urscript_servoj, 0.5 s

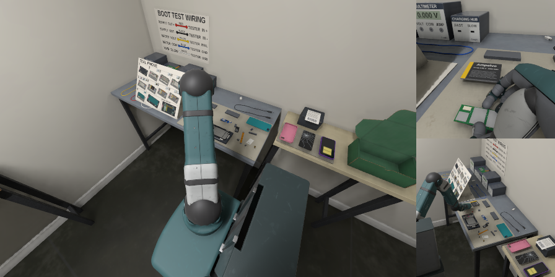R joints 55 39 117 -30 56, 434 -475 860, 66 -8 -75, -11 -99 0, 15, tips 16 21 107, 19 58 109, 6 44 69. Torso joints 592. Base. Head -59 50. Camera -21 107 1540, 33 -55 -77, -86 -51 0
servoj([0.9632, 0.6839, 2.0447, -0.5193, 0.9739])
rq_move(215)
set_thumb([0.016, 0.021, 0.107])
set_index([0.019, 0.058, 0.109])
set_middle([0.006, 0.044, 0.069])
set_torso([0.592])
set_base([0.000, 0.000, 0.0000])
set_head([-1.0350, 0.8736])

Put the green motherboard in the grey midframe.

servoj([0.9799, 0.6135, 2.0564, -0.4616, 0.9694])
rq_move(255)
set_thumb([0.016, 0.022, 0.106])
set_index([0.019, 0.054, 0.106])
set_middle([0.006, 0.044, 0.066])
set_head([-1.0335, 0.8746])
